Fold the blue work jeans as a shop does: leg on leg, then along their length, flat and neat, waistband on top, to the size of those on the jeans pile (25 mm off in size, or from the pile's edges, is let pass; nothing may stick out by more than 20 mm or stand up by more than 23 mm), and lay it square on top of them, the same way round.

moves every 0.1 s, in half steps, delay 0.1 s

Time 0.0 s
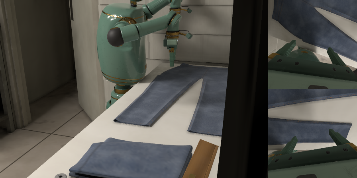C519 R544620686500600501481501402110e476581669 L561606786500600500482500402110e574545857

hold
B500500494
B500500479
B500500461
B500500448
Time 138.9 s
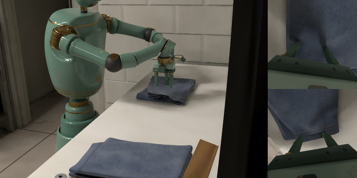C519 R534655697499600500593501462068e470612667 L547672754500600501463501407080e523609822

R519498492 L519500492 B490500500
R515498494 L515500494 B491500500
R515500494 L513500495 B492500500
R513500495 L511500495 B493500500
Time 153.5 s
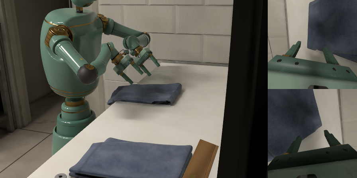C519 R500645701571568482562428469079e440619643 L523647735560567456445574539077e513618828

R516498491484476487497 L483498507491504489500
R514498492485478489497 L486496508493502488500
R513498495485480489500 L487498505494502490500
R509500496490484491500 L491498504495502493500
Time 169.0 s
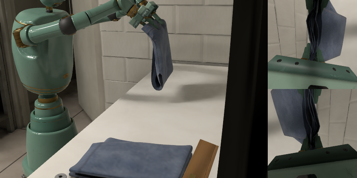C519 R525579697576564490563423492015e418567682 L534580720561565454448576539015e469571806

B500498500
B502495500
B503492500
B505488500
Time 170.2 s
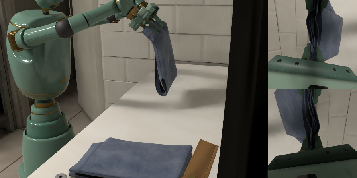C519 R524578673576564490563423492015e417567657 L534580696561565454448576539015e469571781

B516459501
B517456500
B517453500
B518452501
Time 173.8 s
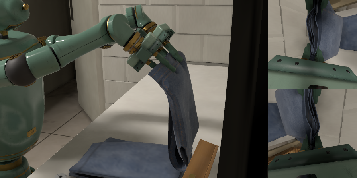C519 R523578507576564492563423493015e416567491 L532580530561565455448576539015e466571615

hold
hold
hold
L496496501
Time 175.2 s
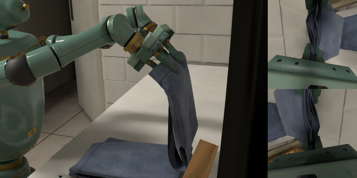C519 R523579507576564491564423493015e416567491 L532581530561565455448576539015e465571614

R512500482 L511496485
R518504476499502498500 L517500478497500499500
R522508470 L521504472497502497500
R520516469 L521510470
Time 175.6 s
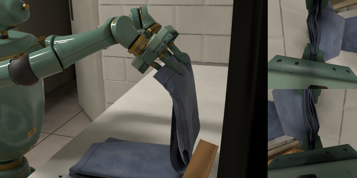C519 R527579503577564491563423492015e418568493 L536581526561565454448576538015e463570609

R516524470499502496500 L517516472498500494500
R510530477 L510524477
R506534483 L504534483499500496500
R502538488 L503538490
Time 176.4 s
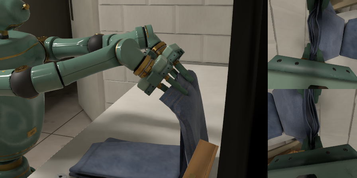C519 R530594496578562491561421492015e418576491 L538595520563562453450578537015e460576601

R468528512 L467528515499502498500
R467528513e479508468 L467526515
R466526513500500500500 L466524518499500498500
R465522514499500498500 L464522518e515514544
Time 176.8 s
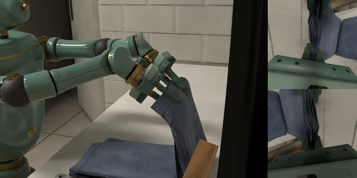C519 R522601499579561490560421493015e412580481 L531602523563561453451579537015e467583614

R465522514 L464524517
R465524514 L465524516
R465524514500502500500 L466522518499500498500
R463524515499502498500 L464522517
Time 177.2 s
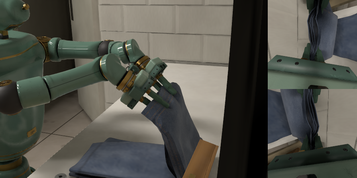C519 R516606502579560490560420493015e409582476 L525608525564561452451579537015e469586619

R465524514 L465522516
R465524514499500498500 L465524516499500498500
R466524513499500496500 L468524517499500496500
R467524513 L468524517499500496500
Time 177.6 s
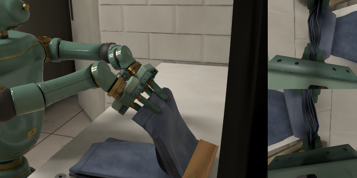C519 R509612505580559490558419493015e405586472 L518613528564559452453580536015e470590625

R467526515499500496500 L467524515497500497500
R467526513 L467524515
R467526513499500498500 L468526517499500496500
R467524515499502496500 L468526517
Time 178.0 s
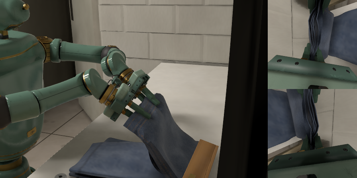C519 R502618508581557490557418493015e402589469 L511619531565557451454582534015e470594630

R467524515e488510492 L467524515499500496500
R467526513499500496500 L467524515
R468524512 L467524515499500496500
R473522513499500498500 L471522514
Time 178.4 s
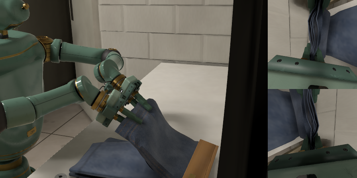C519 R496624511583555490555417493015e399592467 L504625534566556450455583533015e470599634

R478516511 L478516511
R483510507 L486510508
R491506504499500498500 L490504506
R496502501 L493500503499500498500
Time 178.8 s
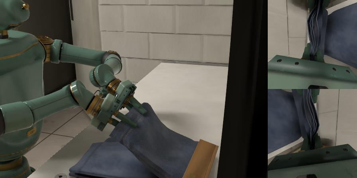C519 R492627513583555490554416493015e397596466 L500628536567555450456584533015e469602636

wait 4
L499496503
hold
hold
hold
R496500501 L497498503
R494502502 L493502505
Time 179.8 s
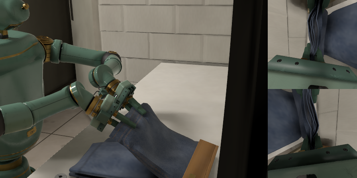C519 R492627513583554490554416493015e397596466 L500629536567555450456584533015e469602636

R489508504499500498500 L488506507499500498500
R483512507499500496500 L484510508499500496500
R480518508498500494500 L478516511496500495500
R476522510498500494500 L475522512496500495500
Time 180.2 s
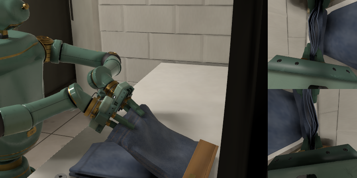C519 R490629513584553490553416493015e396598465 L498630537567554449457584532015e469604637

R472524511498502494500 L474522515498500494500
R472522511500502494500 L473522513498500494500e496518512
R473522513500500494500 L473522513495500493500e496518512
R472522511497500493500 L472524515495500493500
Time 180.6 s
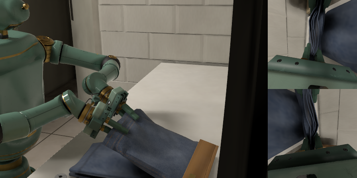C519 R484635516586550489549413493015e393604465 L493636540569550448460587530015e468610640

R473522513497500493500 L472522515495500493500
R473522513499500492500 L473522513496500495500
R472522511499500492500 L473522513495500493500
R470522512499500492500e487522501 L471522514495502493500
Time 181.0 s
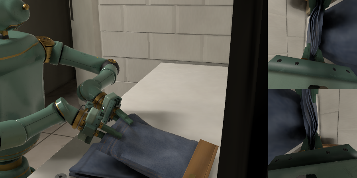C519 R478640519588545489545411494015e390610465 L487641542571546446463589527015e466615643

R470522512497502493500e490522502 L469520514495500493500
R470522512497502493500 L469520514497500493500
R470522512499500492500 L469522514497500493500
R468522512499500492500 L469522514495500493500
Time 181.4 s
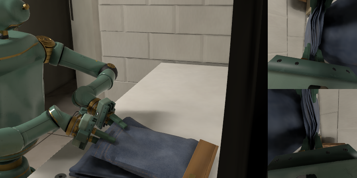C519 R473646521591541488541409495015e388615465 L482646545573541445468591525015e463621645

R468520512499500492500 L469522514495500493500
R471520514499500492500 L471522514495500493500
R468520512498500490500 L469522514494500491500
R468518512497500488500 L469520514494500491500
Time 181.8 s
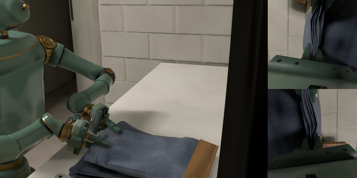C519 R468650523592536488536407495015e385619466 L476651547574536444471593522015e461625646

R468518512498500490500 L469518514493500492500
R467516515499500492500 L467518515494500491500
R471512514499500492500e490516506 L471514514495500493500e487516505
R476508510499500492500 L477510511496500495500
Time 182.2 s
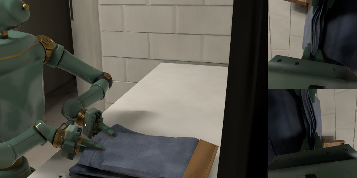C519 R461654526595530488529405496015e381626468 L470655550576529442477596518015e456631648

R483506507498500494500 L483506507496500495500
R489502504499500496500 L489504504
R494500502
hold
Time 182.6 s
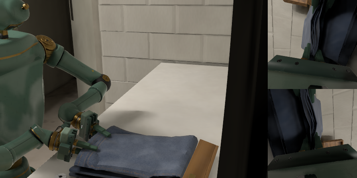C519 R458656527596526487526404497015e380627468 L467657551577526441479597516015e455632649

hold
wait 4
R496498500 L496498501499500498500
R494500500 L494500502
R492502501499500498500 L493502503
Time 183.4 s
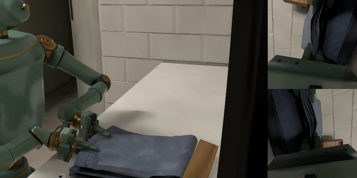C519 R458656527596526488526404497015e380627468 L467657551577526441480597516015e455633649

R491504504 L491504504499500498500
R491504504501500497500 L489504504
R488506503 L489504504499500498500
R488504503499500496500 L488504503499500498500
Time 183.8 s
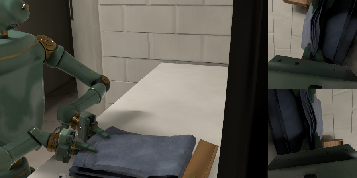C519 R457657528596525488525403496015e380628469 L465658552577525441480597515015e454634649

R490504502 L490506502
R492504501 L493504503499500498500
R492504501 L494502502
hold
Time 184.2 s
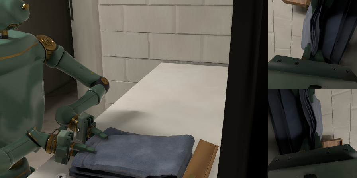C519 R455658528596523487523403497015e379630469 L464659552577524441481597515015e453635648

hold
R494502502501498502500
hold
hold
R494500502501500502515 L498496501498500501515
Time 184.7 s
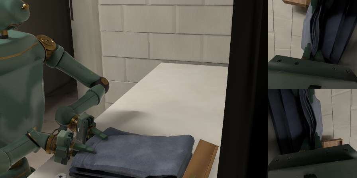C519 R455658528596524488523403497015e378629469 L464659552577524441481597515015e453635648

R494496502501500502517 L498492501498500501517
R493498503 L498496501
R493494503500498506516 L498492501501500502515
R491488504502500510500 L496484501504500505500
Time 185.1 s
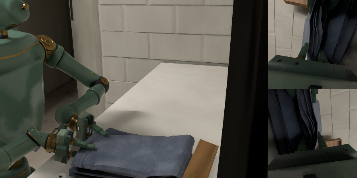C519 R456655528597522487522402497042e379629468 L464657552578523441482597514043e453635648

R486494503502500516507 L491490504509500512507
R479492506502498521500 L482488509510500515500
R472494507502498523505 L475490514513500516504e503498501
R472494507504500522500e503492497 L477492513513500516500
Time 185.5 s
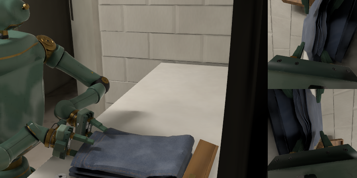C519 R453653529594533488533406496055e378628467 L462655553575533443474595519056e454635649

R476498505504500522500 L481496512513500516500
R483498505502502521500 L485498510513500516500
R486498503502502521503 L486498508513500516503
R486498503504502522500 L488498507511498517500
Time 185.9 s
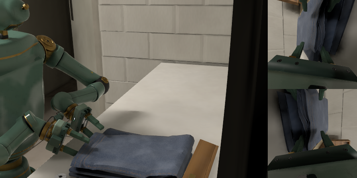C519 R449653529588546489545411494056e379627467 L458654555571545446464589527056e453635648

R486498503504500522500 L488500507511498517500
R486500503502502521500 L488500507514498518500
R486500503502502521503e514494503 L488500507513498516503
R486500503503502518500e513492501 L490500506510500513500
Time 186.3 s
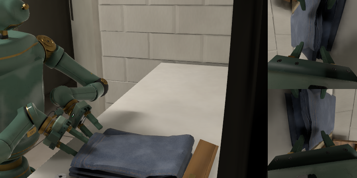C519 R445653530579561489560421492062e381626468 L455654557564560452451580536062e452637646

R490500502503500514500 L490502506509500512500
R493502503502500510500 L493502505507500508500
L497500503504498505500
L499498503
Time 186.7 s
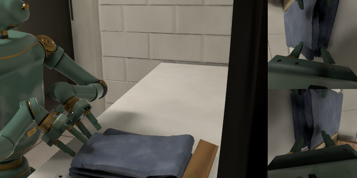C519 R443653531573568490567427490062e382625468 L454654558560567456446574540062e451638644

hold
hold
hold
R498494501500500504500 L500496500501500502500
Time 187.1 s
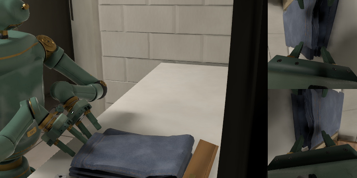C519 R443653531573568490567427490062e383625468 L454654558559568457445573540062e451638644

R498488501500502506497 L498490501503502503500
R501478502501502508500 L499482503505502507500
R501472504503502512500 L499474503506502510500
R504466505503504518500 L500468506510504513500
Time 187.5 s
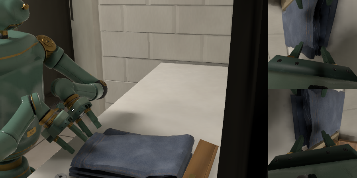C519 R443649531568573490572431489062e386623469 L454651558555572458442569543062e452638642

R506462509504504522500 L502464510512504515500
R509468512504502520493 L508462514512506515500
R512478515502500516500 L513464516511510513503
R519486516500500511493 L520468522507510508500
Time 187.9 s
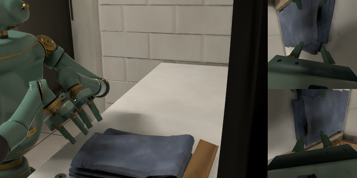C519 R445644533558581490580441486052e393618471 L455644561547580462438560550062e454635640

R522492517500498504500 L527476526504510505500
R520494518501496502493 L532480526503510503500
R515498516501496502500 L534486525503510503504
R510506515500496500493 L537490522501510502500
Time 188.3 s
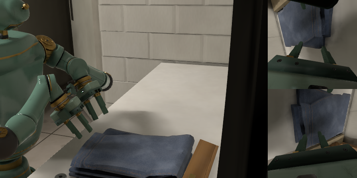C519 R449642536555583491582444488038e399616474 L461639566541583462440556557069e458629646

R505514513 L539492521500510500500
R502518510500498500493 L536494520499508498500
R500520506 L532496515500506500503
R500518504500498500493 L523498510500504500500
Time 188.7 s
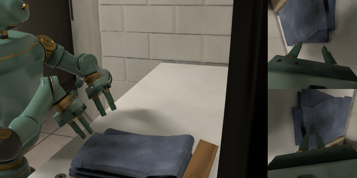C519 R450645538555583492583445489024e400618476 L469638570538583459444556561072e457629654

R498512501 L513498506
R498504501500500500493
R498502501
R500500500500500500497 L500500500
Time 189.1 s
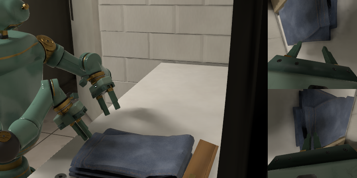C519 R450647539555583493583445490010e399620477 L471638571537583458445556562072e456629656

L500500500500502500500
R500498500499500498497
hold
hold
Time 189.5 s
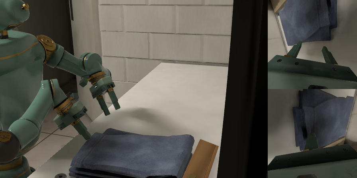C519 R451647539555583492582444490000e399620477 L471638571537583458445556562072e456629656

R498500501
R496508501
R494518502
R493524503
